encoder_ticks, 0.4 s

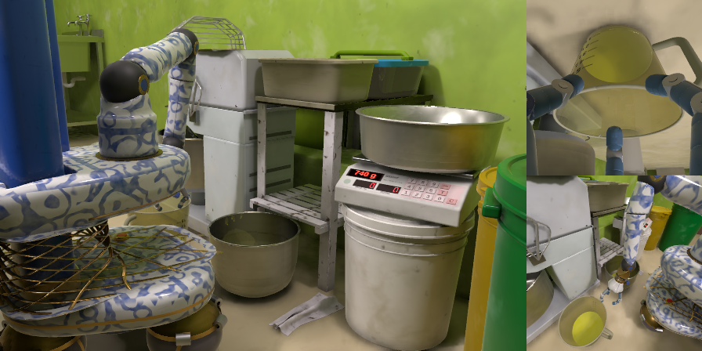R joints -31 67 12 114 -14 -22 -85, 354 346 248, 13 41 -90, -69 69 22, 65, tips 0 -41 147, 35 21 147, -35 20 146. Torso joints 136. Camera -414 -1027 769, 64 72 -26, 75 -66 1
1690,2814,2180,3347,1891,1800,1085,65,0,-41,147,35,21,147,-35,20,146,136

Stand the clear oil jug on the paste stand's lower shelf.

1655,2828,2177,3325,1917,1793,1093,65,0,-41,146,35,21,147,-35,20,147,137
